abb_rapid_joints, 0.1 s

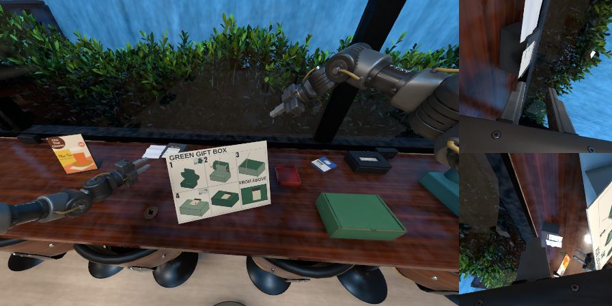R joints 108 30 -98 64 -55 26 43, 737 -187 361, 38 55 -74, -90 5 -42, 0. L joints 69 62 -112 84 30 3 -2, 676 407 133, 88 -43 -20, 21 -2 98, 30. Torso joints 916. Base. Head 0 40. Camera 136 -1 651, 77 0 -64, 0 -100 0
T_ROB_R: MoveAbsJ [108.1,29.7,-98.5,63.9,-54.5,25.7,42.7], vmax, fine, tool0;
T_ROB_R: g_MoveTo 0.0;
T_ROB_L: MoveAbsJ [68.6,61.7,-111.6,84.1,29.6,2.9,-2.5], vmax, fine, tool0;
T_ROB_L: g_MoveTo 30.0;
Set_torso [915.9];
Set_base [0.0,0.0,0.0];
Set_head [0.0,40.1];

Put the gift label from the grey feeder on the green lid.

T_ROB_R: MoveAbsJ [108.1,29.4,-98.5,63.6,-54.5,25.7,42.8], vmax, fine, tool0;
T_ROB_R: g_MoveTo 0.1;
T_ROB_L: MoveAbsJ [68.5,61.8,-111.6,83.9,29.6,3.2,-2.3], vmax, fine, tool0;
Set_base [-0.2,0.0,-2.6];
